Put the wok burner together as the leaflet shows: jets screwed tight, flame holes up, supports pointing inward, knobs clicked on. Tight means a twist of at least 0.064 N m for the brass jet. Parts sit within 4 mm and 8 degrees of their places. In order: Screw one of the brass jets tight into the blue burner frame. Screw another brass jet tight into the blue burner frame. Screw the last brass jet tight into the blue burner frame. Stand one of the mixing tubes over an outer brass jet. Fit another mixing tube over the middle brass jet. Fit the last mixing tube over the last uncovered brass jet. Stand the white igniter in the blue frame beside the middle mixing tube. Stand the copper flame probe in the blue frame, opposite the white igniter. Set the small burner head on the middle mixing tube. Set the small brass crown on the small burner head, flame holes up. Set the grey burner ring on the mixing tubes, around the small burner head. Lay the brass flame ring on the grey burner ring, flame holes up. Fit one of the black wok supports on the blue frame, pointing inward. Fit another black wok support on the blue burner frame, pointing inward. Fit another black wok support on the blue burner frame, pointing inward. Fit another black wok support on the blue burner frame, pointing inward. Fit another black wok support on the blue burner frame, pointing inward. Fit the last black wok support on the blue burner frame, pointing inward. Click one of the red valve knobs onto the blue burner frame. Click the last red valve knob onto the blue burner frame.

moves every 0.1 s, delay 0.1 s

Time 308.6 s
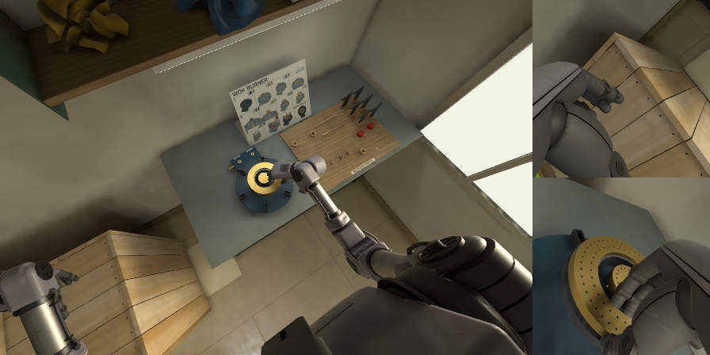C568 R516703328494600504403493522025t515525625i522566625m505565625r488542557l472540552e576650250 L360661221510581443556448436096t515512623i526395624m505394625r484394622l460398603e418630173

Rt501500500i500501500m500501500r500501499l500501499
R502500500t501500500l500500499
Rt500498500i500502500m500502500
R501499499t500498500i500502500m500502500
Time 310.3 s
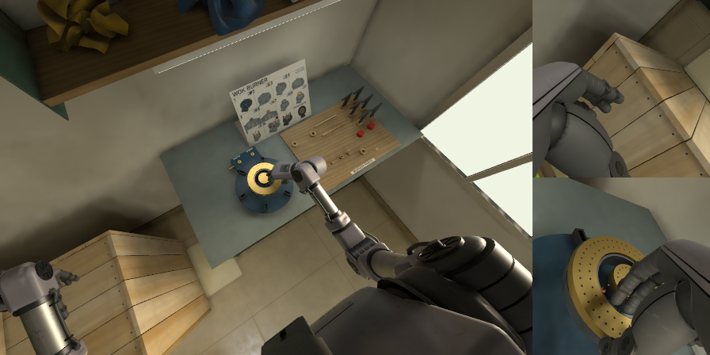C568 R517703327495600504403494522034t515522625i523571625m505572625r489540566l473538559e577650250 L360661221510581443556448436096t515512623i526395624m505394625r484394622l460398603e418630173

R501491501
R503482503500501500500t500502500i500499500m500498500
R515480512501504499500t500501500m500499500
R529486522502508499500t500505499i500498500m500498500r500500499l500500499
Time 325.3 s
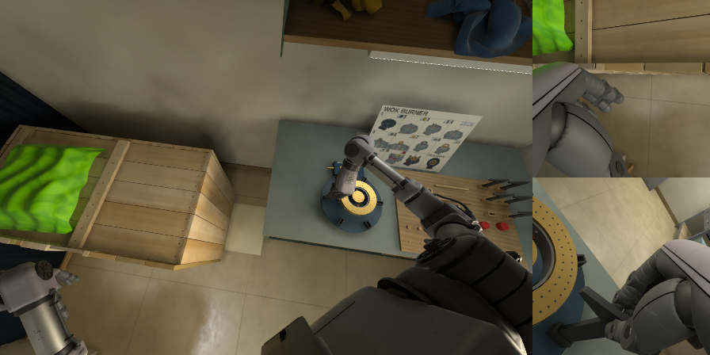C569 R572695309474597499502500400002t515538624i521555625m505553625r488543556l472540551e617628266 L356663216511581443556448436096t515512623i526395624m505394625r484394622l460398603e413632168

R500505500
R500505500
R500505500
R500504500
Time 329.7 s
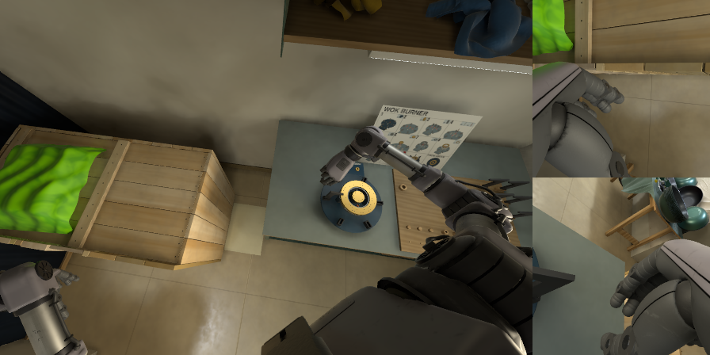C569 R561686323476595518442501418027t515526624i522568625m505568625r489540566l473538559e625616272 L356663216511581443556448436096t515512623i526395624m505394625r484394622l460398603e413632168

R477485529503537502500
R477485529503537502500
R476485528504536502500
R475484529504536502500
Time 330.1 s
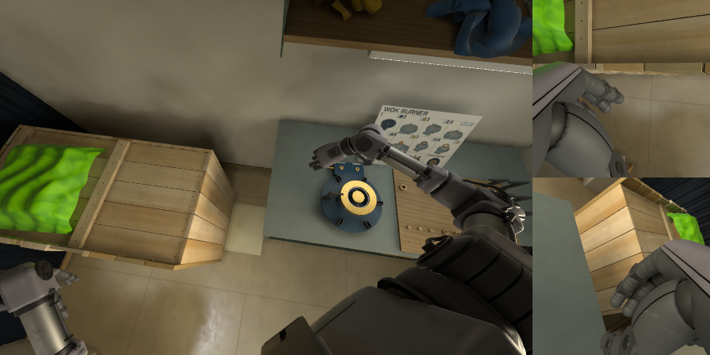C569 R552680335487594531409501458027t515526624i522568625m505568625r489540566l473538559e627615271 L356663216511581443556448436096t515512623i526395624m505394625r484394622l460398603e413632168

R475483529504537502500
R475484530504537501500
R475485530505537499500
R476485530504536498500
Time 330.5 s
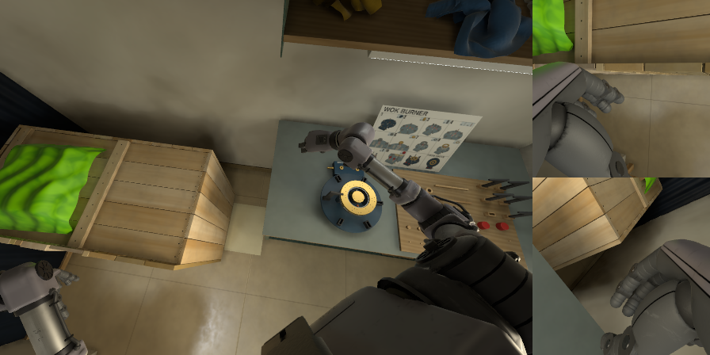C569 R542673347503593538400500509027t515526624i522568625m505568625r489540566l473538559e613632265 L356664216510581443556448436096t515512623i526395624m505394625r484394622l460398603e413632168

R476484530504537498500
R476484530504536498500
R477486527503534498500
R479487525502530497500
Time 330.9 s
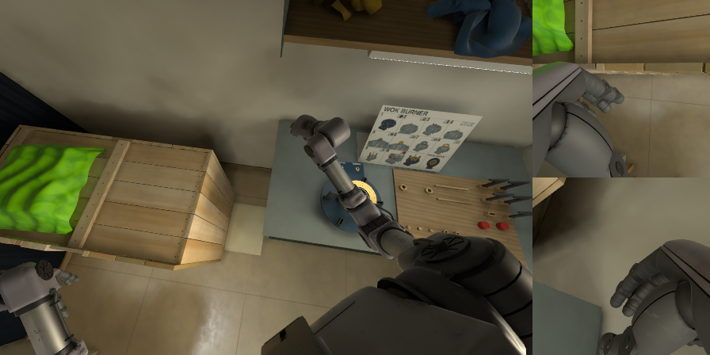C569 R533667360524591535418500557027t515526624i522568625m505568625r489540566l473538559e577648263 L356663216510581443557448436096t515512623i526395624m505394625r484394622l460398603e414632168

R483489520502524497500
R487492515502518498500
R492496508501511498500
hold
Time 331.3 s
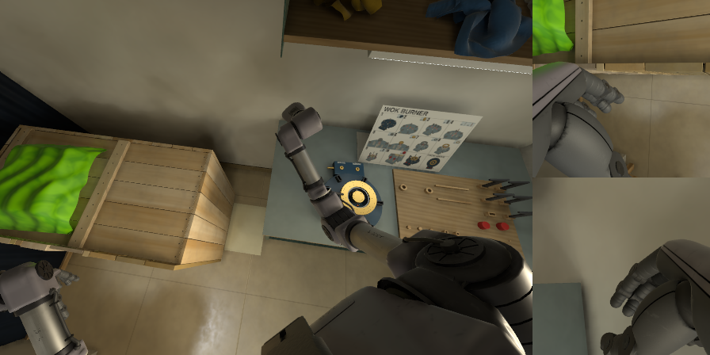C569 R526662368537589525445500583027t515526624i522568625m505568625r489540566l473538559e551647269 L356663216510581443556448436096t515512623i526395624m505394625r484394622l460398603e414632168

hold
R500500500
hold
hold
R499500500
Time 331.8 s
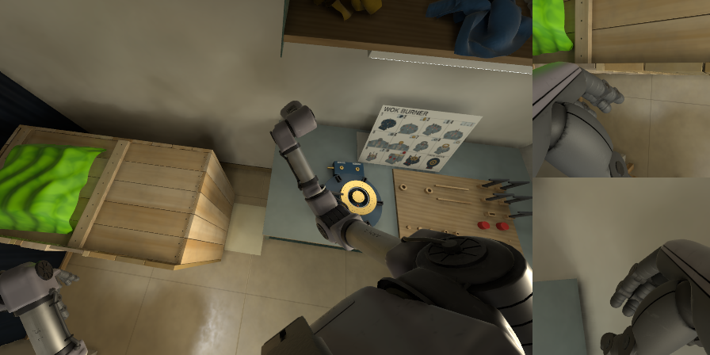C569 R526662369539589524446500584027t515526624i522568625m505568625r489540566l473538559e551647269 L356663216511581443556448436096t515512623i526395624m505394625r484394622l460398603e413632168

hold
R499500500
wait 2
B499497498
B494490491
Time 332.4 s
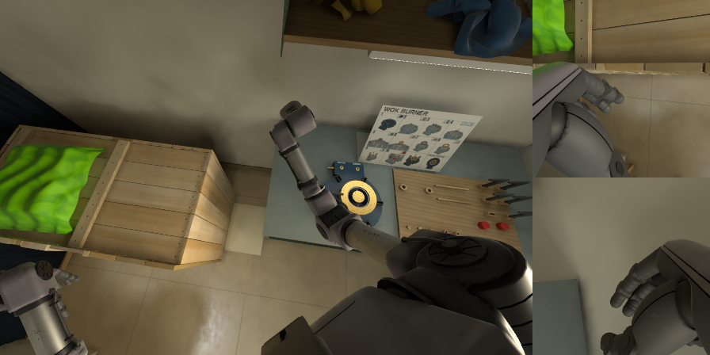C569 R526662369539589524446500584027t515526624i522568625m505568625r489540566l473538559e551647269 L356663216511581443556448436096t515512623i526395624m505394625r484394622l460398603e414632168

B488479482
B481468473
B476458465
B471450458
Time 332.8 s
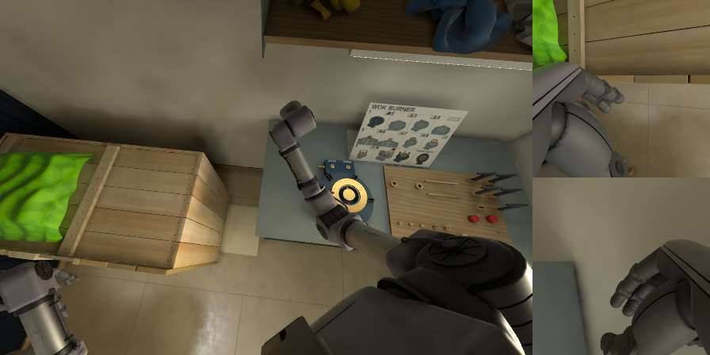C568 R534659372539589523448500586027t515526624i522568625m505568625r489540566l473538559e556644271 L360661223509581443555448435096t515512623i526395624m505394625r484394622l460398603e417629174

B468445453
B466443451
B466444452
B467445453
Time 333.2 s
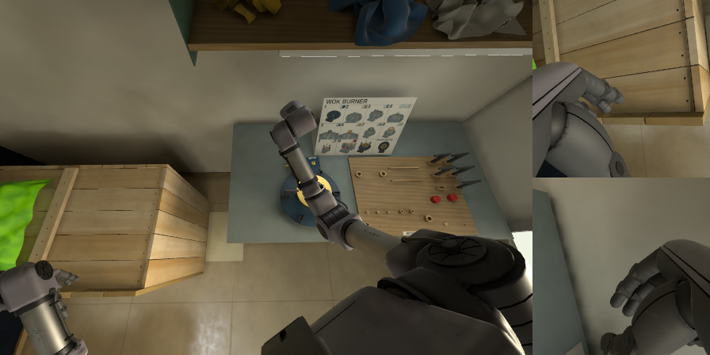C568 R535662372539589523449500586027t515526624i522568625m505568625r489540566l473538559e555646271 L359663225509581443554448434096t515512623i526395624m505394625r484394622l460398603e415632176

B470451458
B474457463
B480466471
B487476480
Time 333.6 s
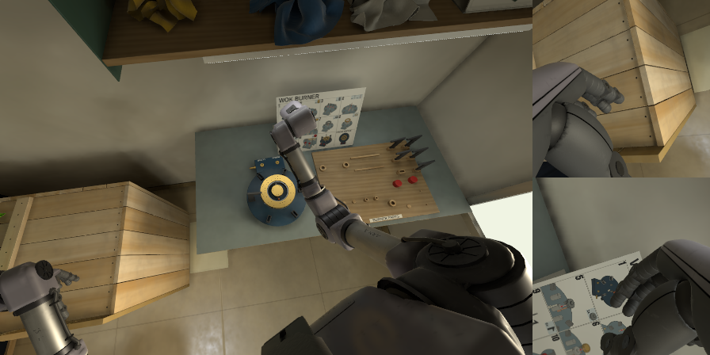C568 R532662373539589524448500585027t515526624i522568625m505568625r489540566l473538559e553647272 L358664224509581443555448435096t515512623i526395624m505394625r484394622l460398603e414632175

B494488490
B498493494
B498488490
B496476481
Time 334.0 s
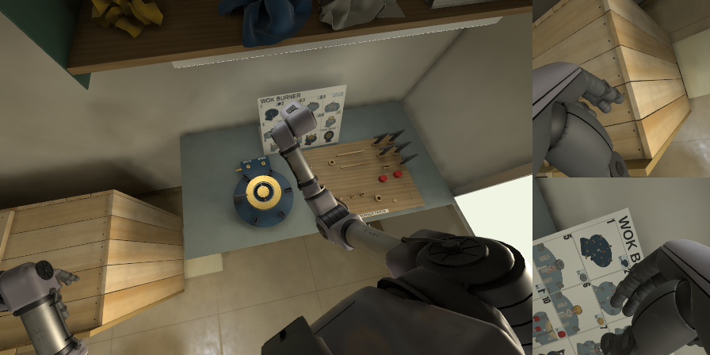C569 R528662371539589523448500585027t515526624i522568625m505568625r489540566l473538559e550647271 L354664223509581443555448435096t515512623i526395624m505394625r484394622l460398603e411633174

B493462471
B491451462
B489443455
B487438452
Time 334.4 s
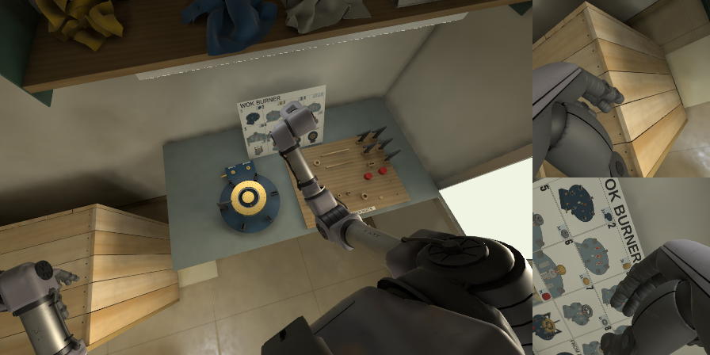C569 R535661378539589523449500586027t515526624i522568625m505568625r489540566l473538559e556646277 L360662231508581443554448434096t515512623i526395624m505394625r484394622l460398603e416631181

B486436450
B486435450
B488440453
B489444456
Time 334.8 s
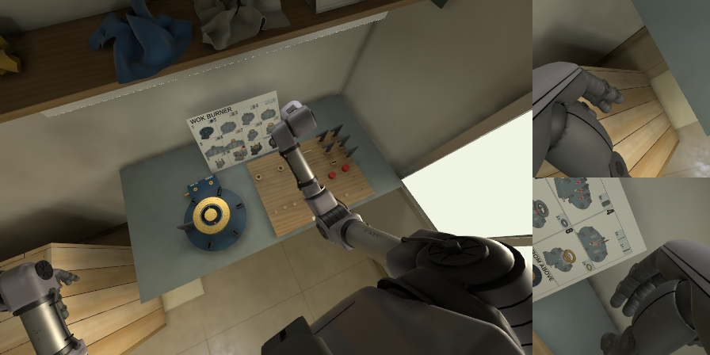C569 R535658368540589523450500587027t515526624i522568625m505568625r489540566l473538559e555642266 L358660223508581442553448433096t515512623i526395624m505394625r484394622l460398603e414628172

B491453462
B493464471
B496476481
B498488491
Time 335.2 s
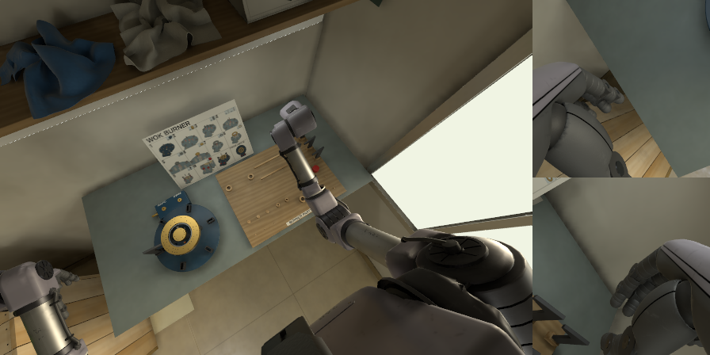C569 R530661372539589524448500585027t515526624i522568625m505568625r489540566l473538559e552646271 L357663223509581443555448435096t515512623i526395624m505394625r484394622l460398603e413632174

hold
hold
hold
hold
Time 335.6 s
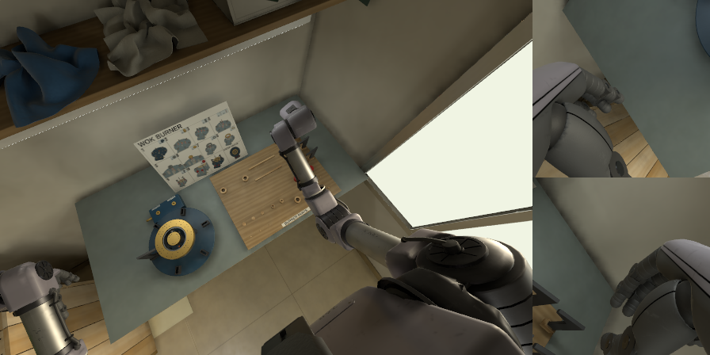C569 R529664371539589524447500585027t515526624i522568625m505568625r489540566l473538559e552648271 L356665221510581443556448435096t515512623i526395624m505394625r484394622l460398603e414634173

hold
R501515500
R503532500
R504548499
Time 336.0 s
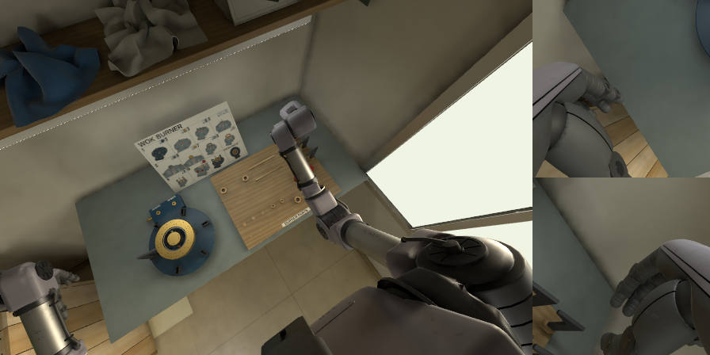C569 R529666372539589524447500585027t515526624i522568625m505568625r489540566l473538559e552649271 L357665221510581443556448435096t515512623i526395624m505394625r484394622l460398603e414634173

R505554499
R505554499
R504549499
R503538500
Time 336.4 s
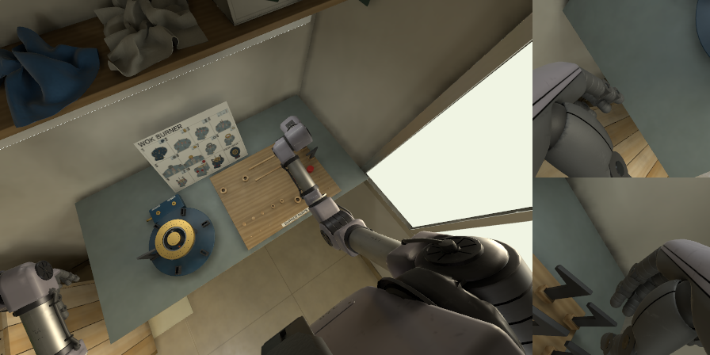C569 R531687371539589523447501585027t515526624i522568625m505568625r489540566l473538559e556651266 L357665221510581443556448435096t515512623i526395624m505394625r484394622l460398603e414634173

R503530499
R502516500
R501506500
hold
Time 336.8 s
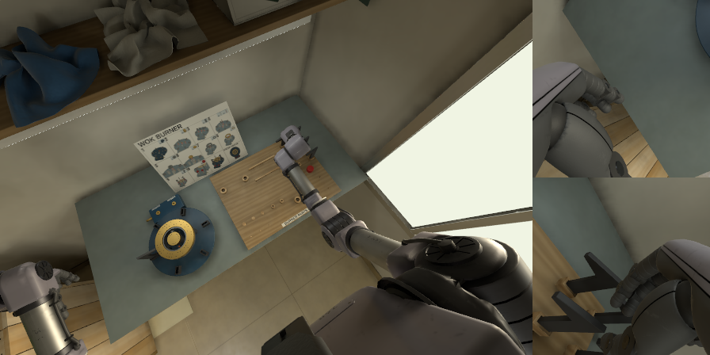C569 R532700371539589524447501585027t515526624i522568625m505568625r489540566l473538559e556651266 L357665221510581443556448435096t515512623i526395624m505394625r484394622l460398603e414634173

hold
R499508500
R499516500
R499521499
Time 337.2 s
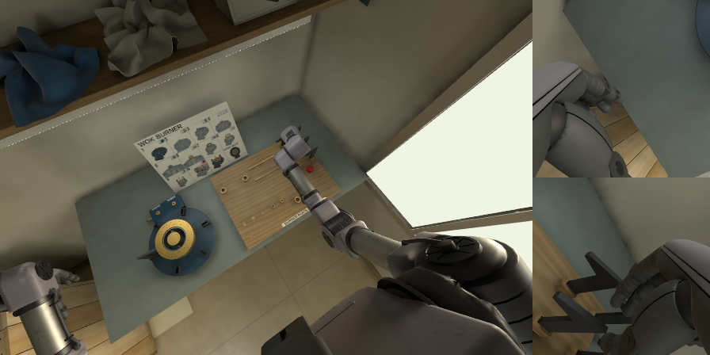C569 R532701371539589524447500585027t515526624i522568625m505568625r489540566l473538559e556651266 L357665221510581443556448435096t515512623i526395624m505394625r484394622l460398603e414634173

R499520499500501501500
R500515500
R500509500
R500504500
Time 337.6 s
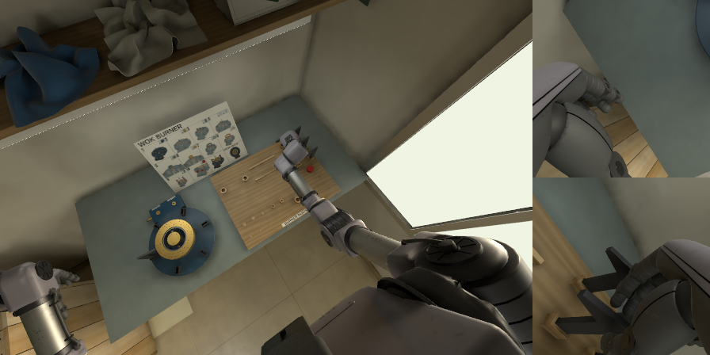C569 R532709371539589523448500585027t515526624i522568625m505568625r489540566l473538559e555651267 L357665221510581443556448435096t515512623i526395624m505394625r484394622l460398603e414634173

hold
hold
Rt500502500i500498500m500498500
Rt500505500i500495500m500495500
hold
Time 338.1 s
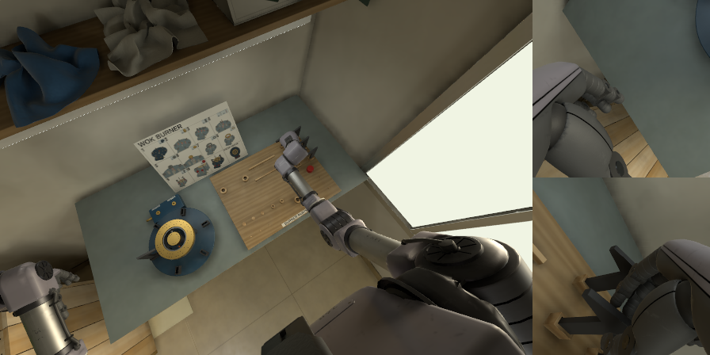C569 R532710371538589524448500585026t515526624i522568625m505567625r489540566l473538559e555651266 L357665221510581443556448435096t515512623i526395624m505394625r484394622l460398603e414634173

Rt500504500i500495500m500495500
Rt500503500i500495500m500495500
Rt500503500i500495500m500495500
Rt500504500i499495500m500495500
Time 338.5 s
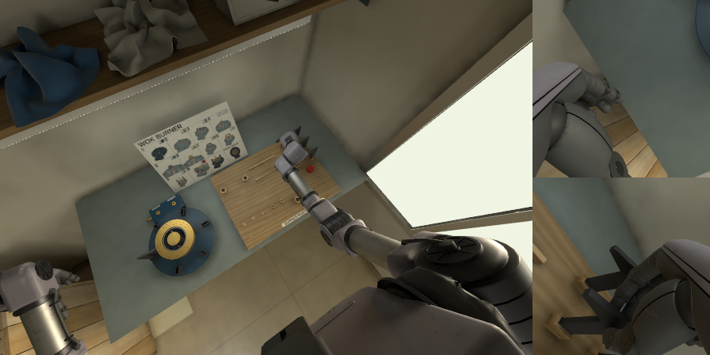C569 R532710371538589524448500585014t515532624i522561625m505561625r489540566l473538559e555651266 L357665221510581443556448435096t515512623i526395624m505394625r484394622l460398603e414634173

Rt500504500i499495500m500495500
Rt500504500i499494500m500495500
Rt500499500i499494500m500499500
Rt501507498i500497498m500497498
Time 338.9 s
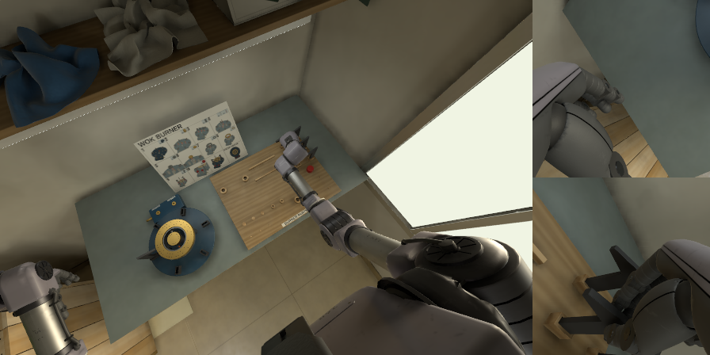C569 R532710371538589524448500585006t515535625i521556626m505555626r489540566l473538559e555651266 L357665221510581443556448435096t515512623i526395624m505394625r484394622l460398603e414634173

Rt502519493i499492496m500492496r500500497l500500498
Rt504530487i499488494m500488493
Rt504530486i499486493m500487492r500500497l500500497
Ri499484493m500486492r500500497
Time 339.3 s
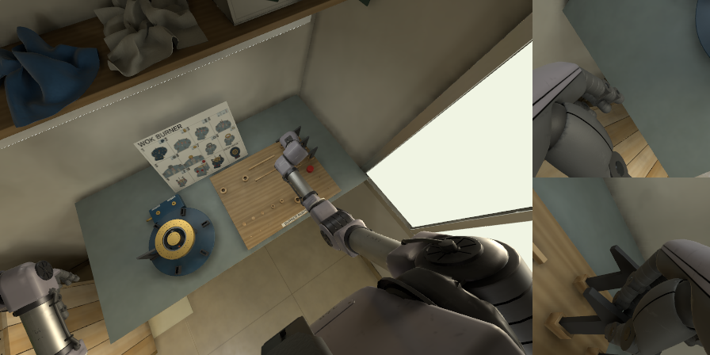C569 R532710371538589523448500585003t515537624i521555625m505554625r489540564l473538558e555651266 L357665221510581443556448435096t515512623i526395624m505394625r484394622l460398603e414634173

Rl500500498
Rr500500497l500500498
Rr500501497l500500498
hold
R500498500m500486493r500501497l500501498
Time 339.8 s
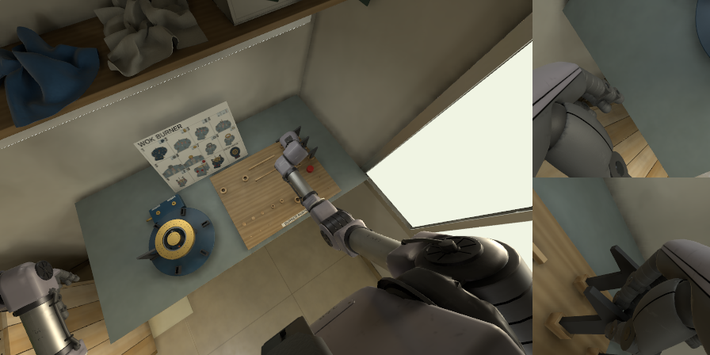C569 R532710371538589524448500585002t515537624i521555625m505554625r488541558l473538554e555651266 L357665221510581443556448435096t515512623i526395624m505394625r484394622l460398603e414634173

R500493500
R500485500500499500500
R496476499500494500500t503528487r500501499l500501498
R491470496500487500500
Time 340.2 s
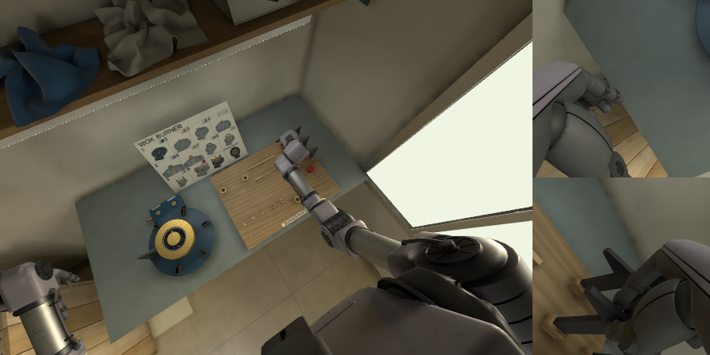C569 R531706371538589524447500585002t515537624i521555625m505554625r488542556l473539553e556651266 L357665221510581443556448435096t515512623i526395624m505394625r484394622l460398603e414634173

R484473492500476500500
R479481488500467500500
R477487487500462500500
R476488488500461500500
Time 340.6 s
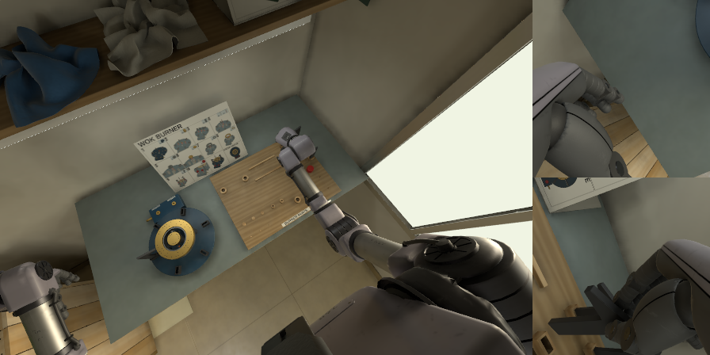C569 R524696367527589537419500559002t515537624i521555625m505554625r488543556l472540551e560652263 L357665221510581443556448435096t515512623i526395624m505394625r484394622l460398603e414634173

R476487489500461500500
R476487489499462500500
R476487489499461501500
R476488489499461501500
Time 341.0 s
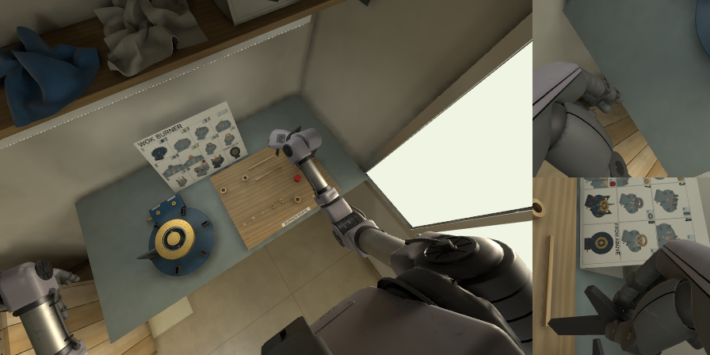C569 R511691362501589546400501500002t515537624i521555625m505554625r488543556l472540551e565650268 L357665221510581443556448435096t515512623i526395624m505394625r484394622l460398603e414634173

R477487490499461501500
R475487490499461500500
R475487491499460500500
R475488491498462500500
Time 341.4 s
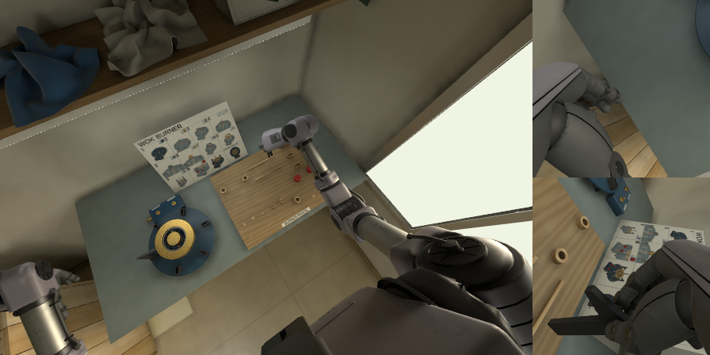C569 R501686357476589539416501446002t515537624i521555625m505554625r488543556l472540551e561645280 L357665221510581443556448435096t515512623i526395624m505394625r484394622l460398603e414634173

R478488492498464500500
R480489493499468500500
R483492494499474500500
R486493495499480500500
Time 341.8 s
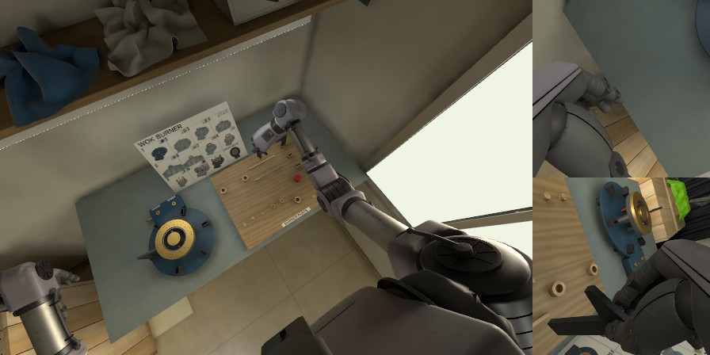C569 R493682354462589526445501417002t515537624i521555625m505554625r488543556l472540551e552639289 L357665221510581443556448435096t515512623i526395624m505394625r484394622l460398603e414634173

R493496497499489500500
hold
hold
hold
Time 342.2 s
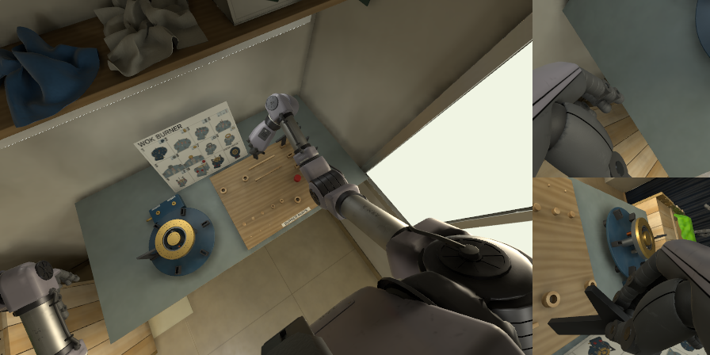C569 R490681353459589519457500410002t515537624i521555625m505554625r488543556l472540551e546635293 L357665221510581443556448435096t515512623i526395624m505394625r484394622l460398603e414634173

B500501500
B500505500
B499511500
B499519500
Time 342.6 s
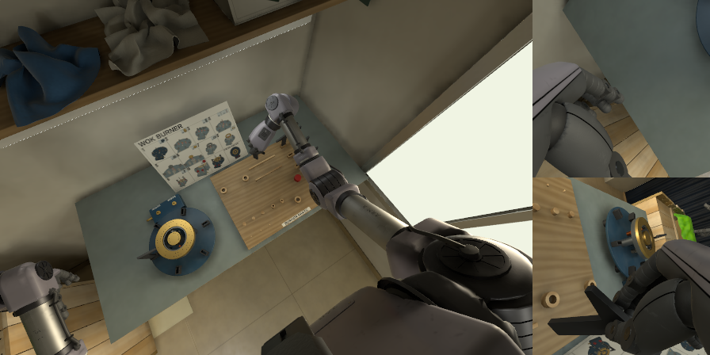C569 R489681352459589519457500410002t515537624i521555625m505554625r488543556l472540551e545635292 L356665220510581443556448435096t515512623i526395624m505394625r484394622l460398603e413634172

B498527500
B498536500
B498543500
B497550500
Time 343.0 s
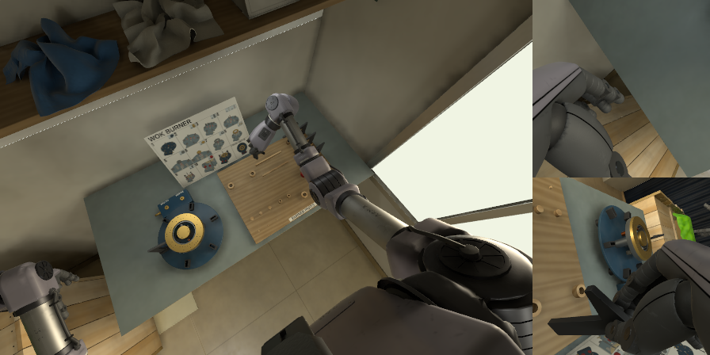C569 R485677349459589520455500411002t515537624i521555625m505554625r488543556l472540551e540631288 L350661219509581443554448434096t515512623i526395624m505394625r484394622l460398603e406630170

R499499500 B497555499
B497560499
B496565499
B496568500
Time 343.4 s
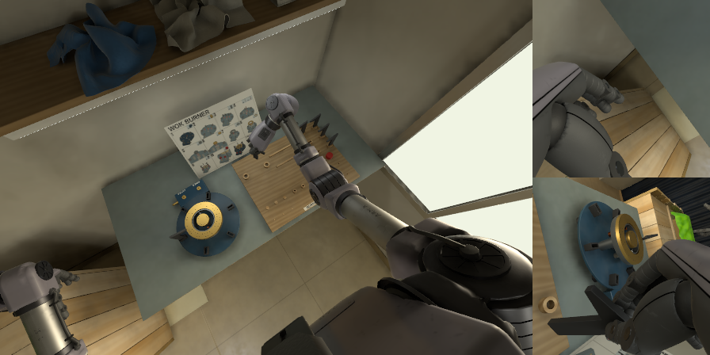C569 R484676350459589519458500409002t515537624i521555625m505554625r488543556l472540551e544630293 L353661217510581443556448436096t515512623i526395624m505394625r484394622l460398603e413629171

B496570500
B496573500
B496574499
B496573499
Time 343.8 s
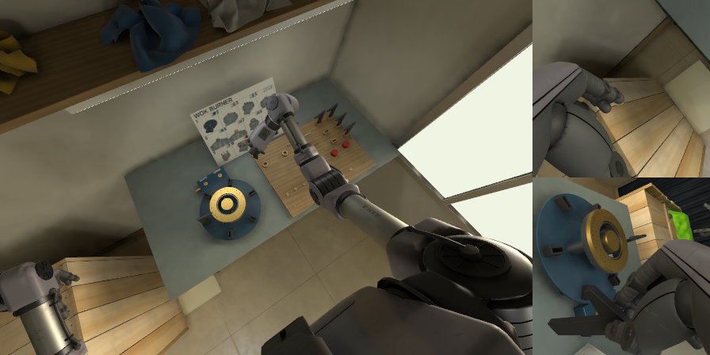C568 R486679352459589519457500410002t515537624i521555625m505554625r488543556l472540551e546633295 L354663220510581443556448435096t515512623i526395624m505394625r484394622l460398603e414632174

B496571500
B496571500
B496567500
B496565499
